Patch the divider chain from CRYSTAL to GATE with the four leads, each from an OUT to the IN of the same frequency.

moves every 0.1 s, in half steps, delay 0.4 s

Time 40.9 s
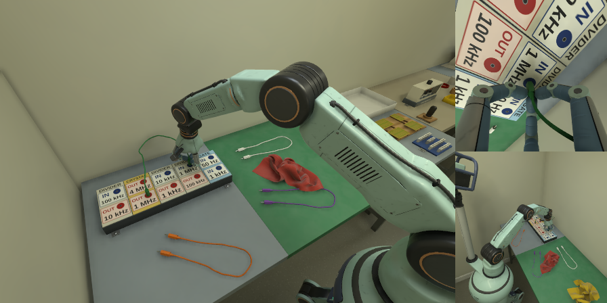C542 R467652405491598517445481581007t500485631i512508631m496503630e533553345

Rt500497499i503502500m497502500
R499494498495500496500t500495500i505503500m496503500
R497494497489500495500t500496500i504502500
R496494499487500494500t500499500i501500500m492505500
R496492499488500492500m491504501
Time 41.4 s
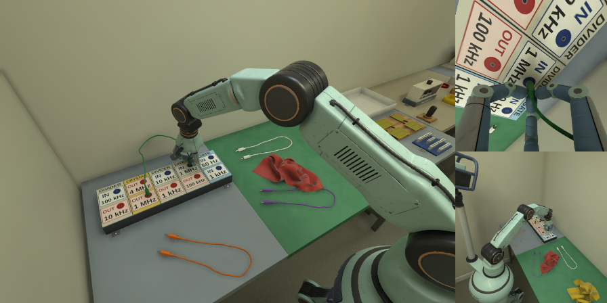C542 R467652405491598517445481582008t500484632i513509631m496503631e533553345

Rt500500501i500499501
R500500500496500499500m495502502
Ri501500501
R500500500
Rt500505500i496497500m504498500
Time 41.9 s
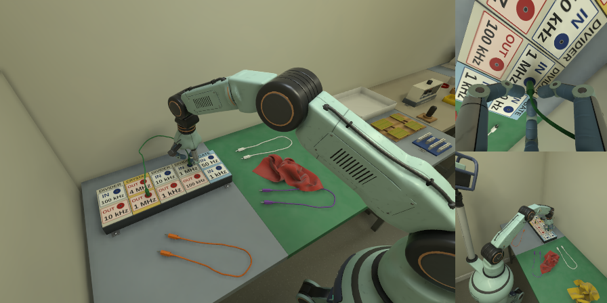C542 R467650404496600508445491583019t500481631i516510631m488508631e532558347

R501500498
Rt500505500m504497500
Rt500504500i496498500m504497500
Rt500504500i496498500m504497500
Rt500504500i496498500m504498500
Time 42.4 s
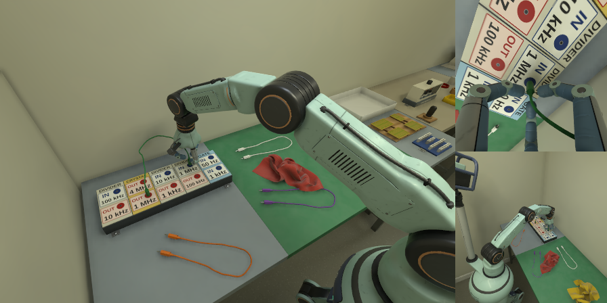C542 R467650404496600506445493583022t500481632i516510632m484510633e531559348

Rt500504500i496498500m505498500
Rt500504500i496498500m505498500
Rt500499500i501500500m504497500
R500502500t500501499i499499499m501499499
R500504500t500508495i490494492m509494492
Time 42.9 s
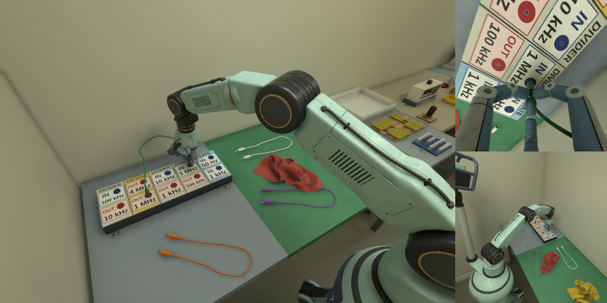C542 R467650404496600507445493583007t500489632i510506632m490505633e531558348

R500508500t500514491i483490486m515491486
R500510500t500515489i481489483m517490483
R500516500t500516488i479487481m519489481
R500522500t500517486i477486478m521487478
R500526500t500518486i477486477m522487477
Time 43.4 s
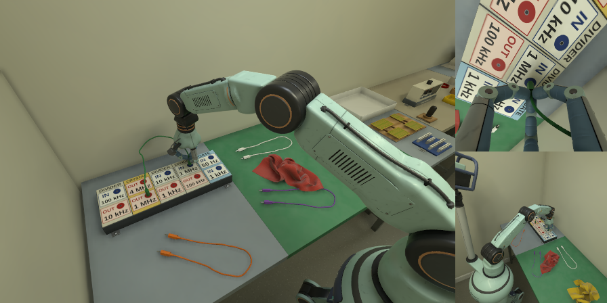C542 R467650404496600507445493583002t500490633i509506633m494504633e531558348

R500524500
R500526500
R500528500
R500530500
hold
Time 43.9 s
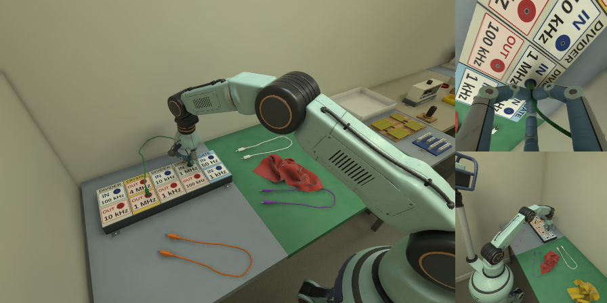C542 R467651404496600507445492583002t500491632i509506632m494504632e531559348

hold
R500516500t500515488i479487480m519488480
R500502500500500500500t500505494i490493490m508494490
R500498500t500493499i504501498m494503498
R500492500t500489500i509505500m488506500
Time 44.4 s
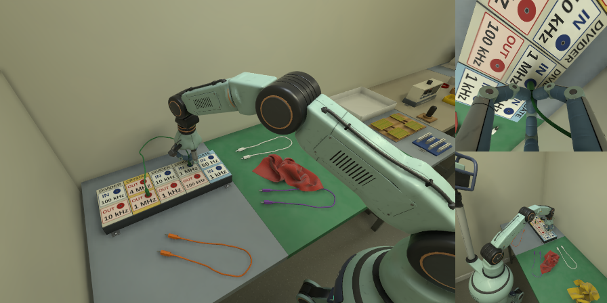C542 R467651404495600507445492583003t500491632i509506632m494505632e531559348

R502468499t500488502i511506501m486508502
R507446498t500493502i508504502m491505502
R520426502499498502500t500498501i503501501m497502501
R541416509497496503500
R576442525495492511500
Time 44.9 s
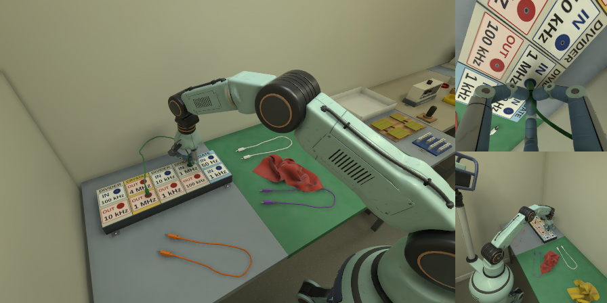C542 R467650404495600507445492583011t500485631i511507630m490506630e532558348

R605480540491488516500
R620506548490484522500
R623520551489480526500
R623526551489480526500
R621526550489480526500
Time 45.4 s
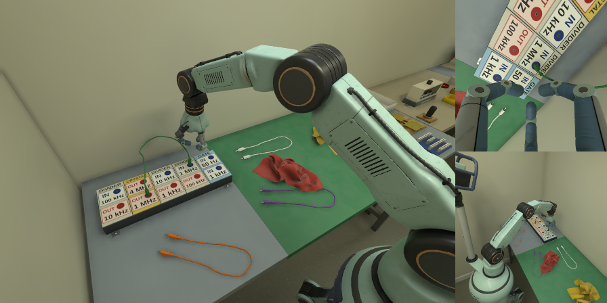C542 R476633406491599505442490581027t500479633i519510633m481511632e541543346

R619526550489480526500
R613532548491480525500
R591548538493484519500
R563562526494488515500
R532562513495492509500
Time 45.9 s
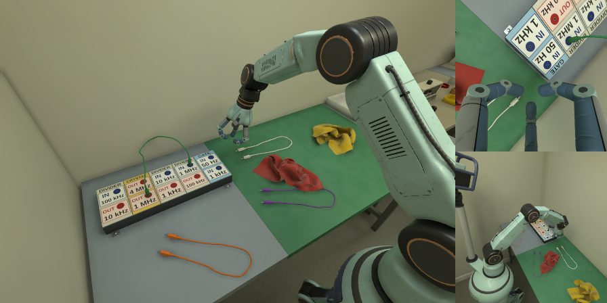C542 R509637419468594492432483571027t500479633i519510633m482511632e561536356

R511554505499496504500
R501538498
R499524498
R498514499
hold
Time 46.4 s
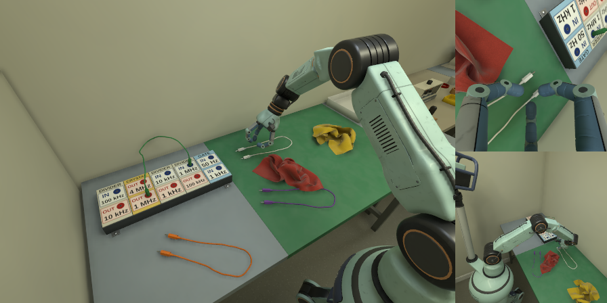C542 R530650427454587481427475563027t500479633i519510633m482511632e573547370

hold
hold
R490510497500496500500
R482522497500492500500
R478532498500488500500
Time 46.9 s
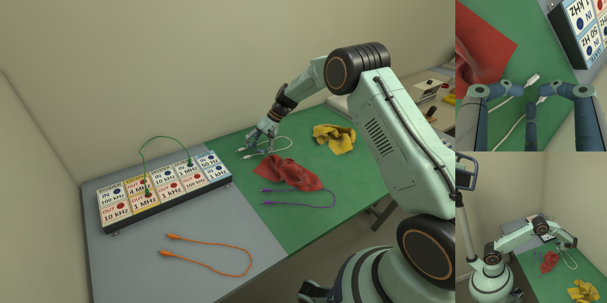C542 R530657427454587480426475563027t500479633i519510633m482511632e573551372

R480538497500488500500
R484534498500492500500
R492526498
R498520499
R500514500
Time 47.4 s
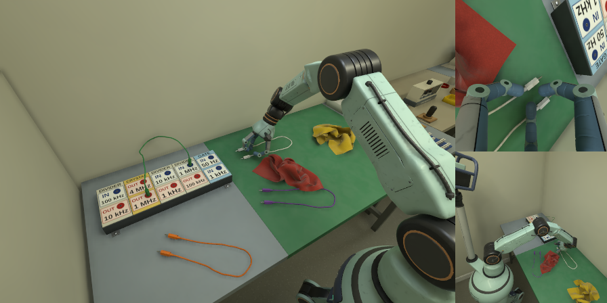C542 R526662427455587477422475558027t500479633i519510633m482511632e571555373

R500510500
hold
hold
Rt500505501i496498500m503497501
hold
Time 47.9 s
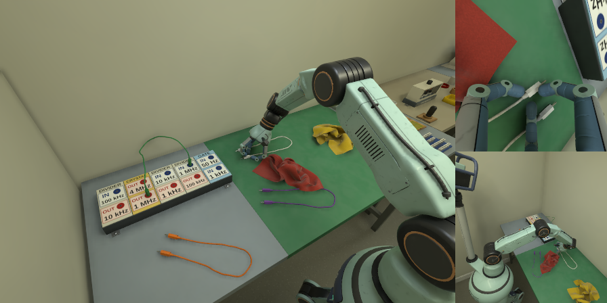C542 R525667426456587476421475556025t500480632i519510633m483511632e569560375

Ri496498500
R498508499t500503501i496498500m503497501
R498510499t500499501i496498500m503497501
Ri496498500m503497500
R498512499i496497500m504497500
R499510498m504497500
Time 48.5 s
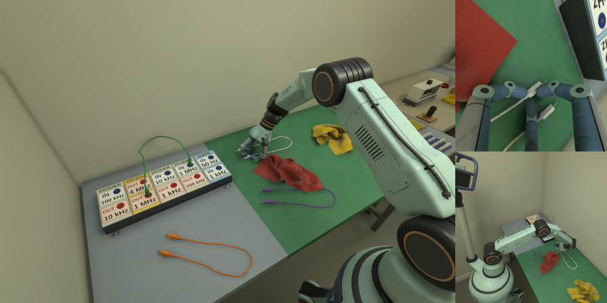C542 R525667427456587476421476556017t500485632i515509633m486509632e569560375

R501504498i500500501m504497500
R501496498t500502499i497499499m503498498
R499488498t500504498i496498497m504498496
R498480499t500505497i495497497m504498496
R500474500
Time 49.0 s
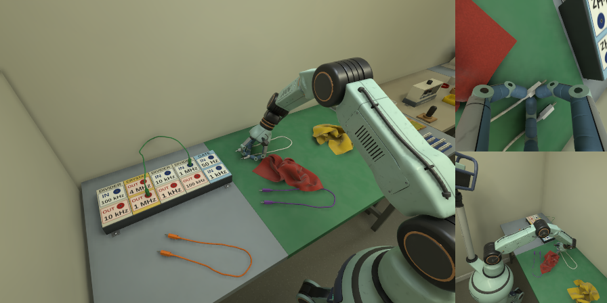C542 R525667427456587476421475556013t500484632i514508632m491505633e569560375

R502472501t500505498i496498499m504496497
R502472501t500505497i496498499m505496496
R500474500t500505497i495497497m506496495
R500482500t500506497i495497497m507495495
R499488502t500506497i495497496m508495494
